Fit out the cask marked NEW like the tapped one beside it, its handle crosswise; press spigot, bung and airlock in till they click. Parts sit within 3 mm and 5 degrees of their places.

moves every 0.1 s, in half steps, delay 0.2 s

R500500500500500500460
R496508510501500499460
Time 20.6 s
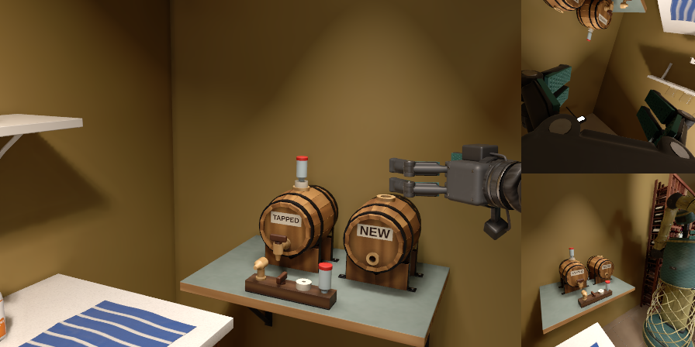C511 R560538446460507591409503460112e648468472

R489520528503498497460
R478532552509492487460
R470542573517484472478
R469544580524478460500
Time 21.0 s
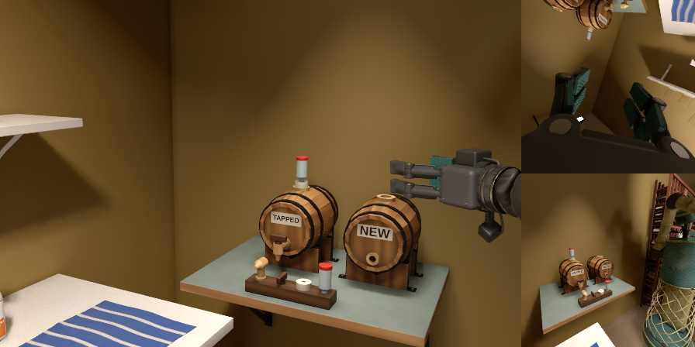C511 R558542452458505591410508458056e646468475

R472540577532476451500
R475536571539474447500
R476534567542474446500
R476532567543476445500
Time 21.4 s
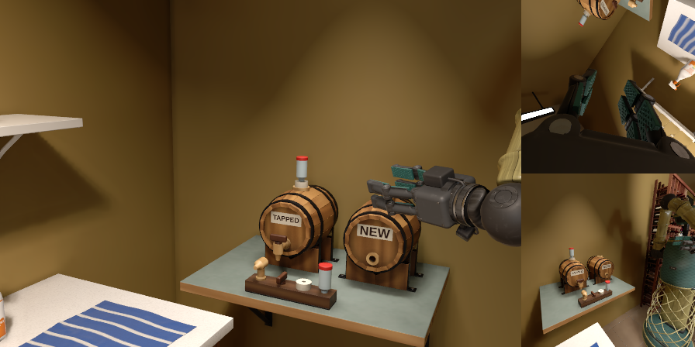C511 R551550469445502583427547450049e645468485

R476532567545478446500e501502559
R477530568546478448500e496506574
R476530569546480448500
R479528566548480449500
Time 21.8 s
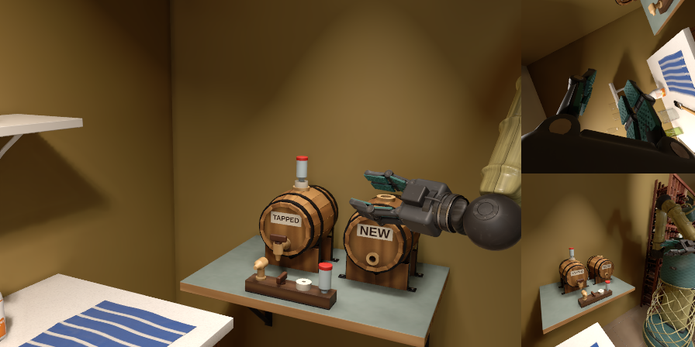C511 R546557483432501573462585464049e646468497

R481526561549480450500
R480526562549480450500
R476528567551480449500
R479526566551482449500
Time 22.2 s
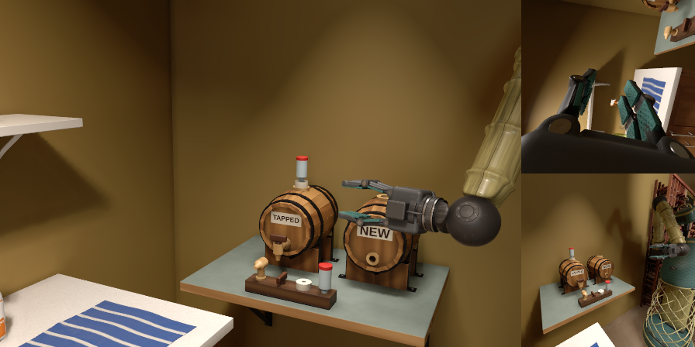C511 R541563497422503563500600496049e649467501

R481526563551482452500
R480524562551480452500e515492486
R477524565551478452500e514492481
R478524564551478452500
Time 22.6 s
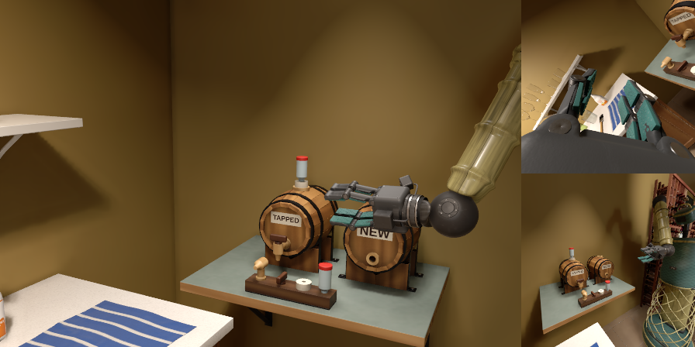C511 R537569512417510554534587535049e652465500

R480526565551478452500
R481524563548476452500
R480524565547474453500
R480522565548472455500
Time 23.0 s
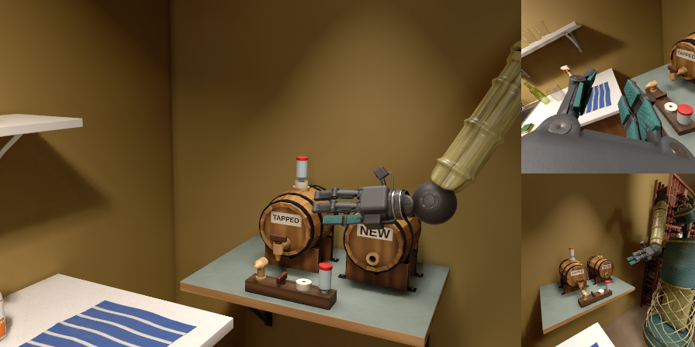C511 R532575526414522545550552569049e653465496

R480524565547472453500
R480524565545470455500
R481526563544468453500
R481526566543466455500
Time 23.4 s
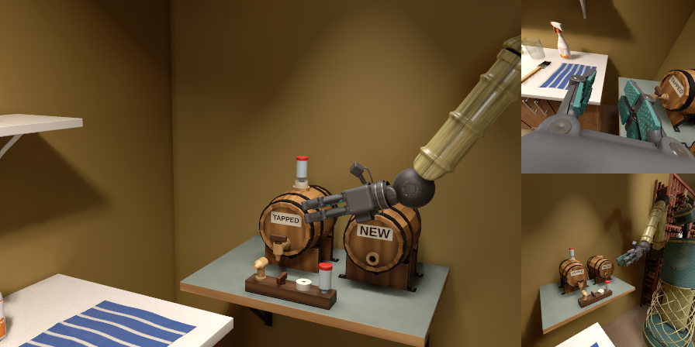C511 R528580540415537537542506590049e650466496

R480524565538462457500
R480526562536460457500
R480526565536458457500
R480526565533456457500
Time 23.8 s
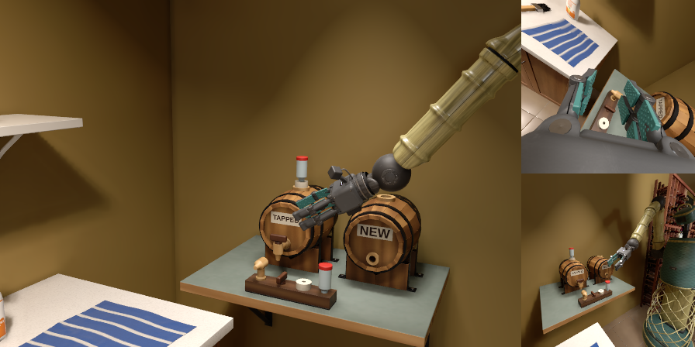C511 R523586556423558526506465594049e648469507

R480528565529454459500
R481530566524452460500
R480530568522450460500e514566656
R479530566518448462500e506584653
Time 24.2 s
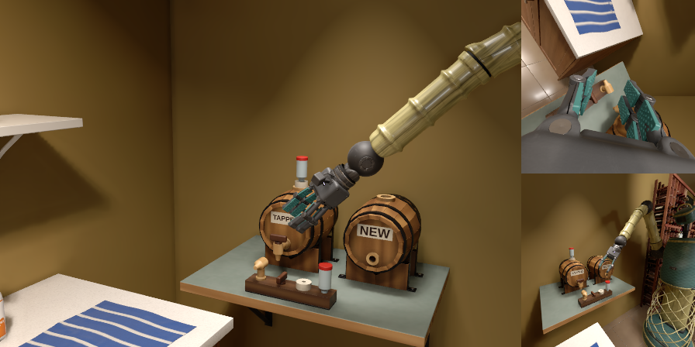C511 R519592568434574517467452581049e650477536

R476534564513446464500e499602646
R473544570509448468500e482614629
R468558573504454474500
R468562557502468483500
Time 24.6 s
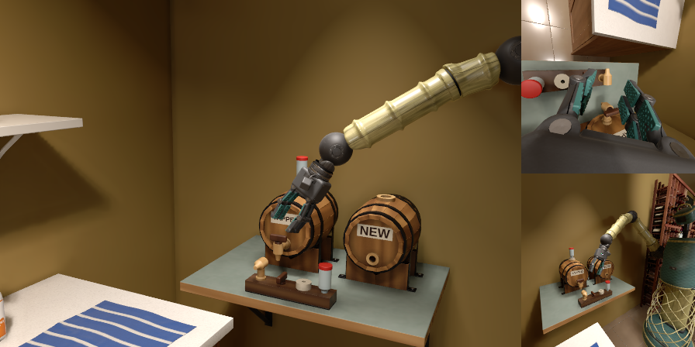C511 R513599582453588503427459555049e648497566

R473556530499484492500
R482534505501494499500
R491514498
R497502497
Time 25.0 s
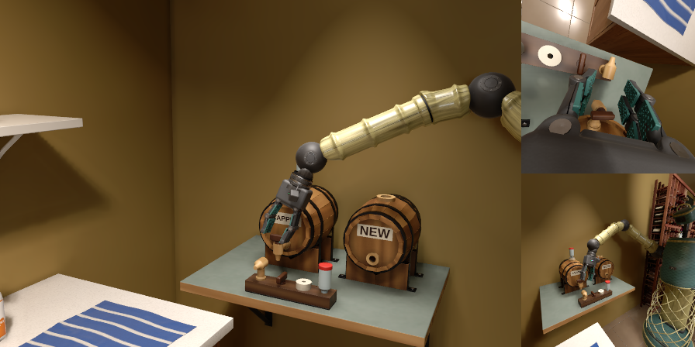C511 R508611591461592496416466543049e641513575

R501502499500500500500
hold
hold
hold
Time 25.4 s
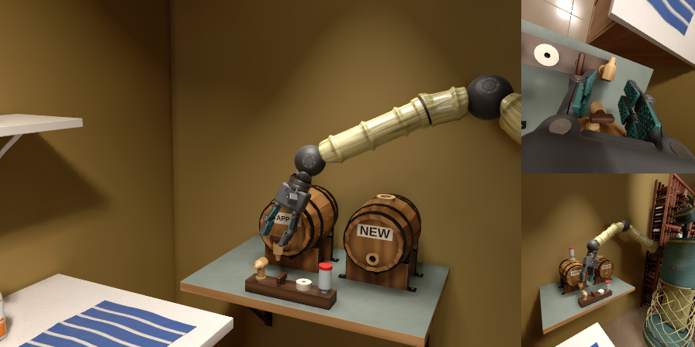C511 R507612591461592497416466542049e641514575

hold
hold
R499498499
hold
hold
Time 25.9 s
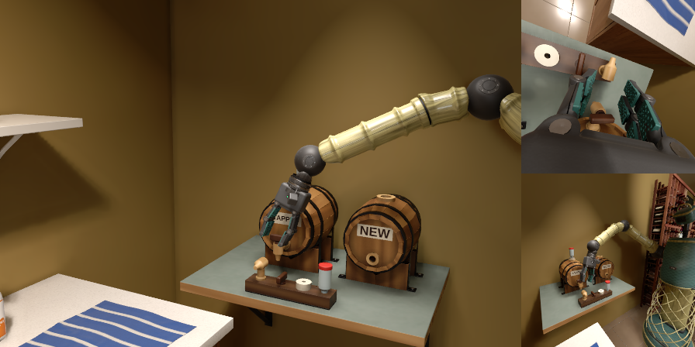C511 R507612591461592497416466542049e640513575

hold
R493516496
R484534494500498500500
R474552493
R470558495499496499500
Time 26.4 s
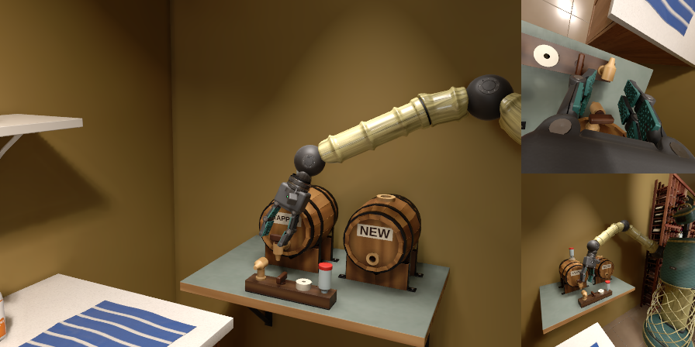C511 R506614590461592497416466542049e638516575

R474556493
R480548496
R484536497501500501500
R489530498
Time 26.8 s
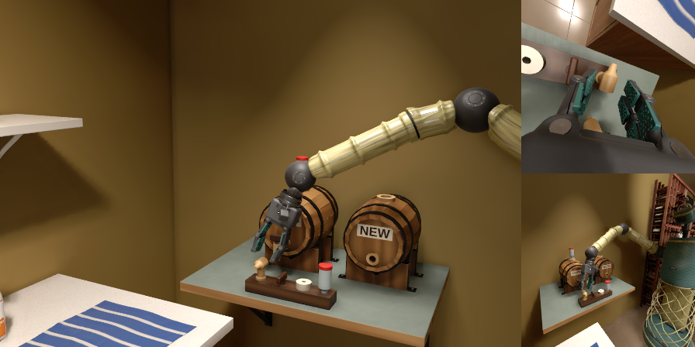C511 R500626589462592495415467540049e631524575

R493516499
hold
hold
R501498499500500500460
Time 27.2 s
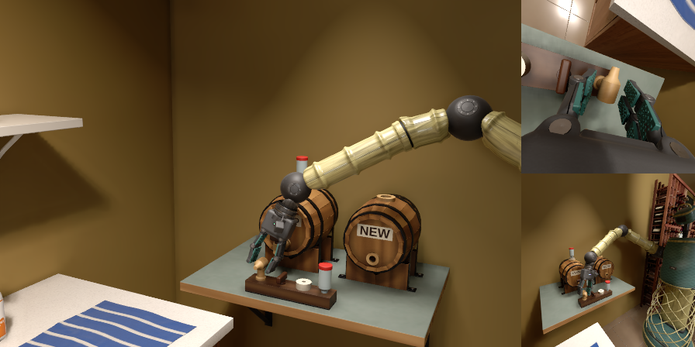C511 R498631589461592495415466540049e629527574

R499500499500500500460
R499500499500500500460
R501500499500500500471
hold
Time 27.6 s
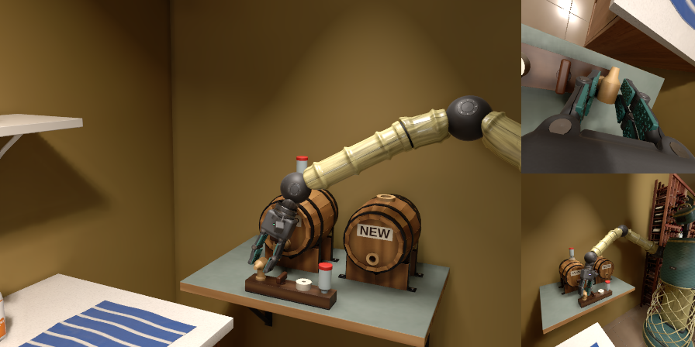C511 R498631589461592495415466540028e629527574

hold
hold
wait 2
R500482500
R500464500
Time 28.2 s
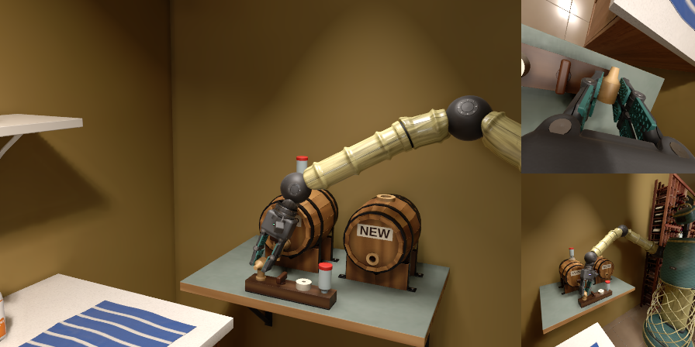C511 R498631589461592495415466540027e629527574

R500450497
R504448496503500500500
R524444491514500496500
R547442483527500494500
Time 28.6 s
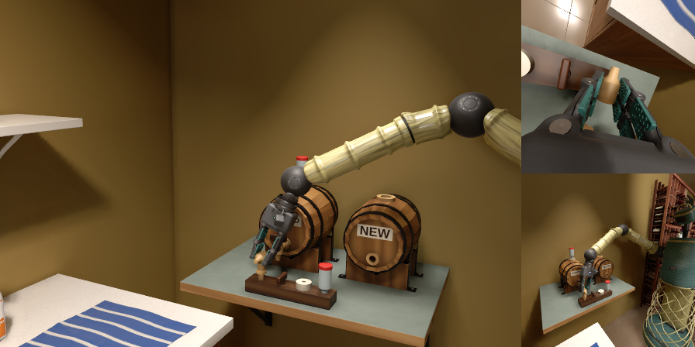C511 R499623589461592495415466540027e631522573

R568442475541498490500
R580450470552498487500e504370362
R587464468558500482500e498384349
R590474468558500479500e495410354
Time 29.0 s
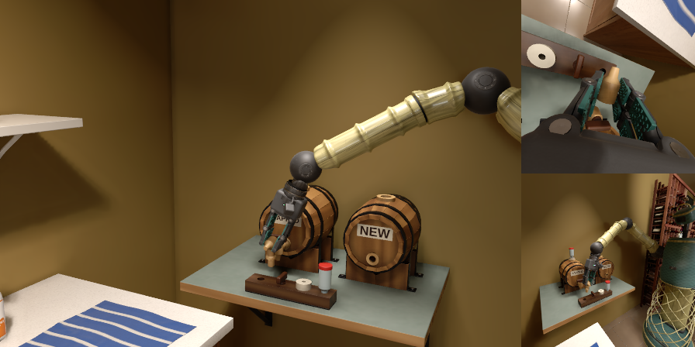C511 R510612586465592516413462531027e634498554

R593482467557500478500e493432366
R594488466555502477500e491452380
R593496462555504474500e484470395
R588504458554504473500e469488381
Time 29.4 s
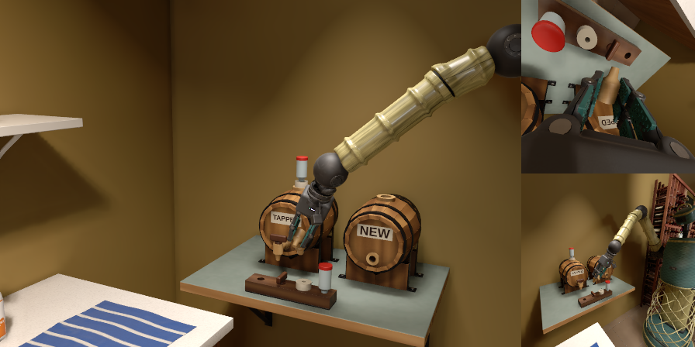C511 R532607578478580557407465514027e634483526

R585518458552504471500e447506360
R585528455552508471500e442524390
R581542454553510470500e434546447
R571556459549510469500e424568489
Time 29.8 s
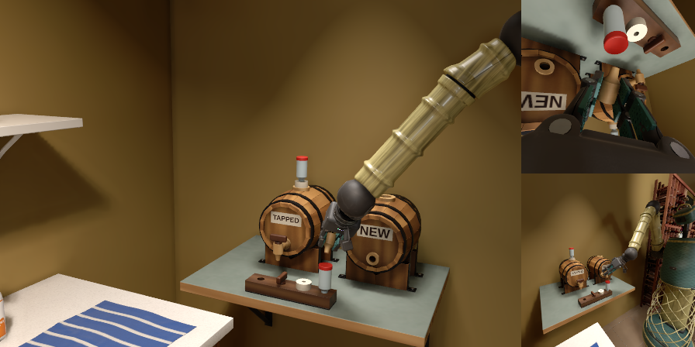C511 R548608571492559581403478506027e625483502

R558570471544510472500e419582516
R544570483535510478500e423588536
R534556501522506484500e450570554
R524534518509504492500e477538547
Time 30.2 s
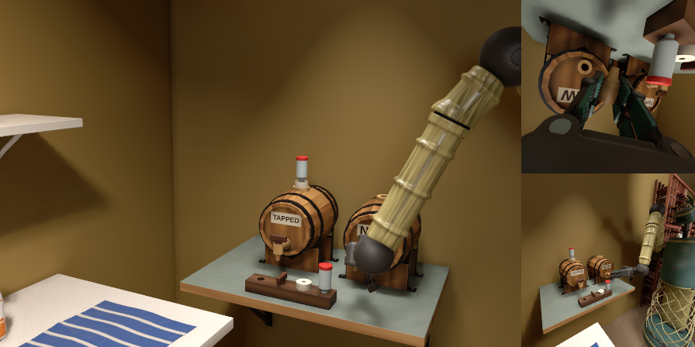C511 R562620563507529596400496508027e610498504

R515516519e493516526
R508504509e498504509
Re500500503
hold
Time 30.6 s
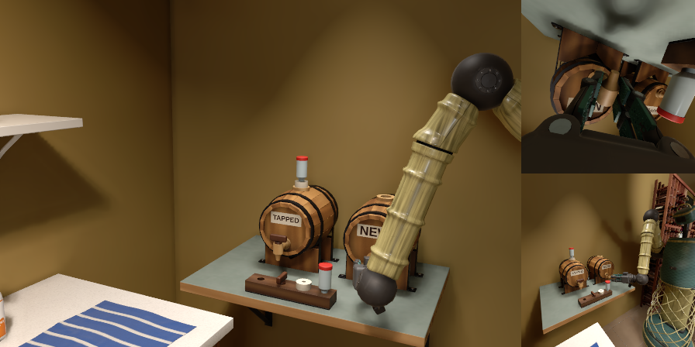C511 R567627566510522597401500511027e607503510

hold
hold
hold
R500500500511500499500
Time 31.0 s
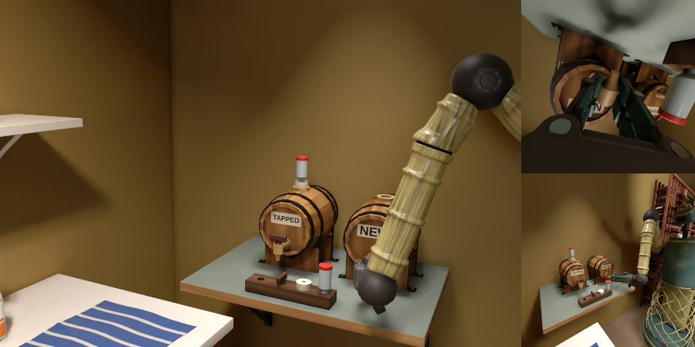C511 R567627566510522597401500511027e607503510

R500502503524500497500e471536493
R497504503535500494500e459560498
R496504504542500495500e453572501
R499502501539498495500e459566507
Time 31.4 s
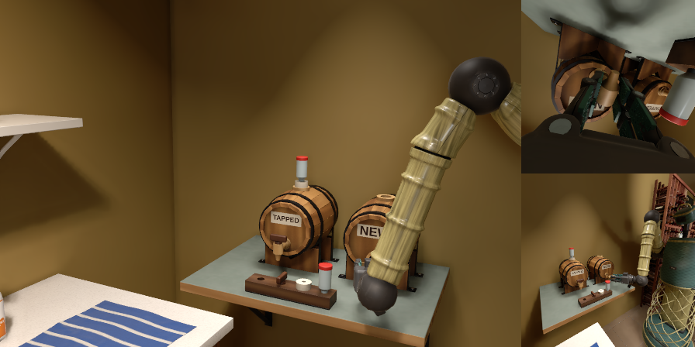C511 R567627566511511599401500511027e602510509

R501502501530498497500
R502500504515500498500
R501500501
hold
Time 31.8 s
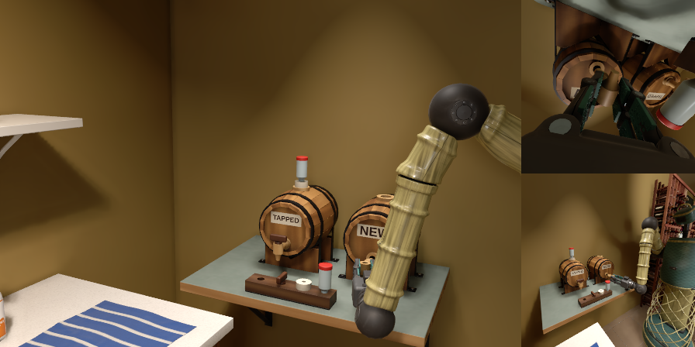C511 R566627567510486599401501510027e595520509

R501500501
hold
hold
hold
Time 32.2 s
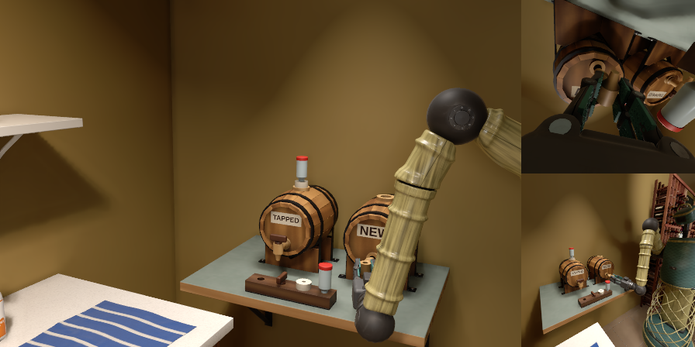C511 R567627568510485598401501510027e595520509

R501498501
R503500505
R505500510e504500514
R505500510499502501500
R505500510
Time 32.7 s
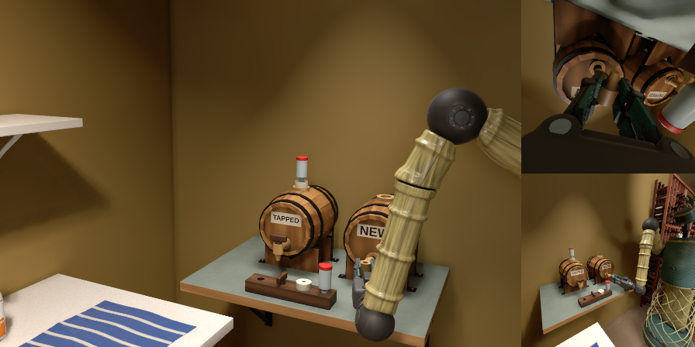C511 R567627568510485598401501510027e596520510

R505500510
R506500511
R506500511
R506498511
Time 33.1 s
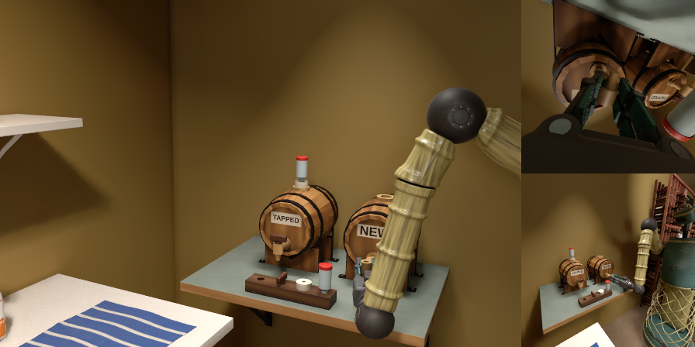C511 R568627571511486598401500511027e596520512

R508498509
R506498508
R506500508
R506500511
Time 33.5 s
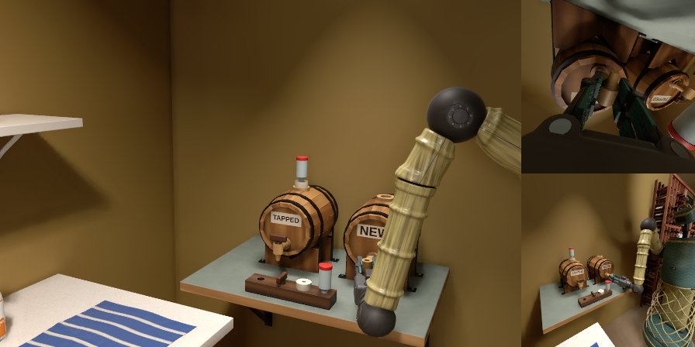C511 R569627573510486599401500510027e597520513

R506498511
R506498511
R506498511e502500513
R505498510
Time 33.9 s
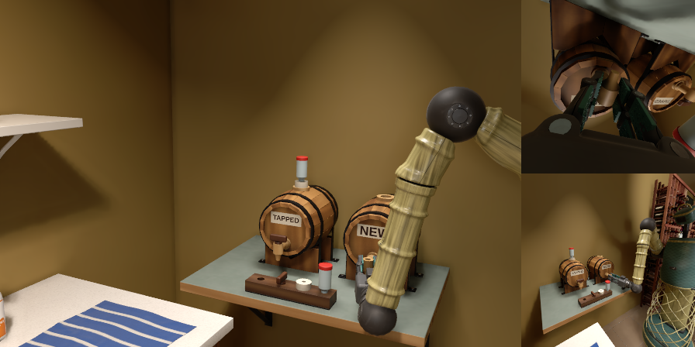C511 R570627575511486598401500511027e597520514

R507498514
R508498518
R510498522
R511498526
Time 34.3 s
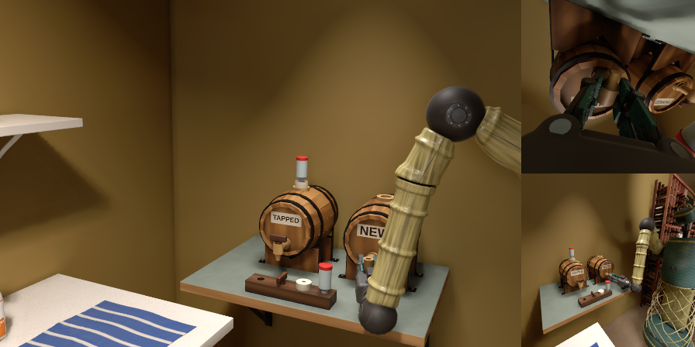C511 R570627576510486598401500511027e597520515

R515498532
R515496537
R517496542
R503500505500500500500 B500500500
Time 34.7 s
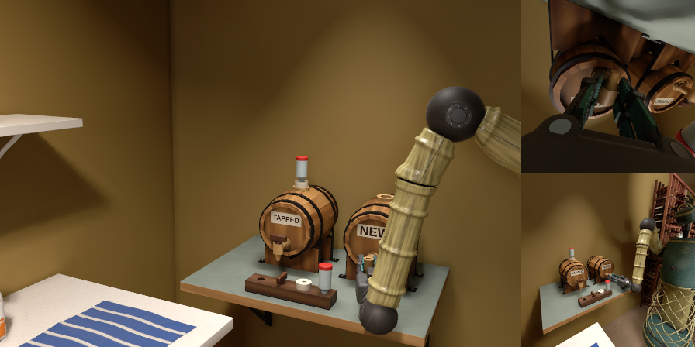C511 R570627576510486599400501510027e597520514

R503498503
hold
hold
R503498503
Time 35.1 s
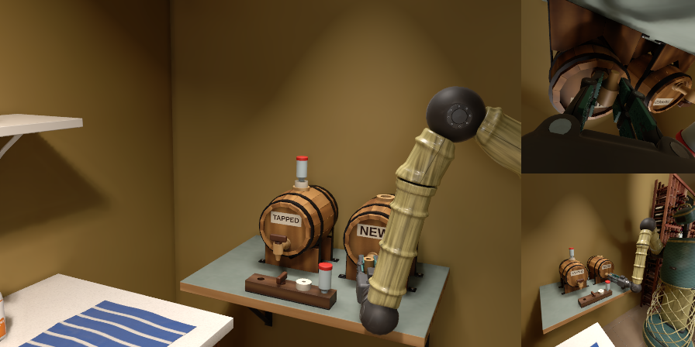C511 R571628576509486599400501509027e597520513

hold
R501500501500500500500 B500500500
hold
hold
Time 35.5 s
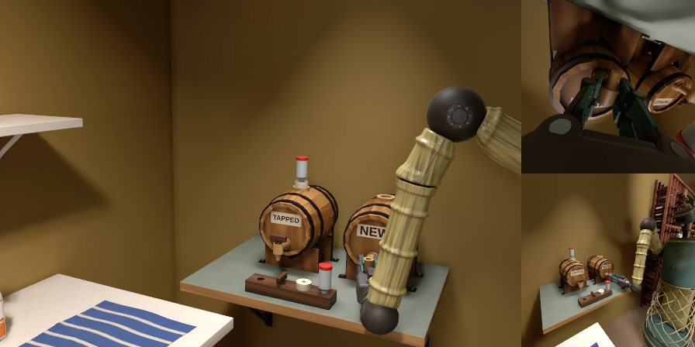C511 R571628576509486599400501510027e597520513

hold
R501500501500500500523
hold
hold
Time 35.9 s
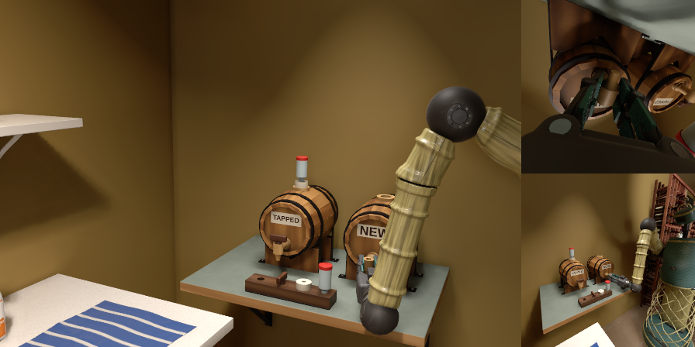C511 R571628576509486599400501509028e597520513

hold
hold
hold
hold
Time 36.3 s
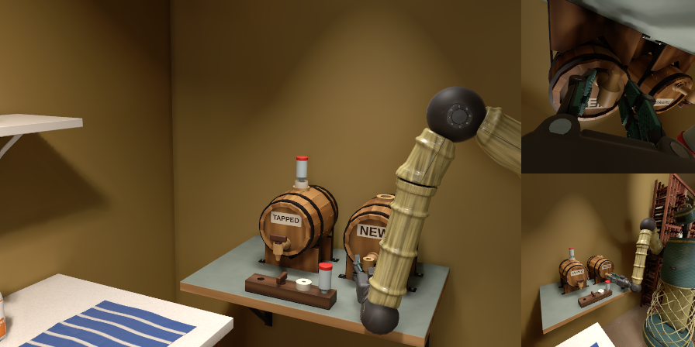C511 R571628576509486599400501510050e597520513

R499500477501502501500
R496502456499504501482
R489502434490500505500e505486483
R486500426479498508500e518466495
R479492433465498512500e538442515
